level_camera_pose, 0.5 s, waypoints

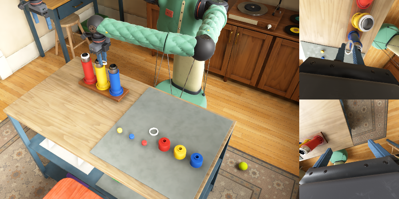R -623 752 1377, 0 100 0, -80 0 60, 110. L -254 820 1108, 0 100 0, 53 0 85, 23. Base. Camera 1080, -1 71 71, 100 1 0
R344688594500600500420500560110 L436705527500600500553500585023 B500500500

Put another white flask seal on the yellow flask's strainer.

L427707544500600500553500585020
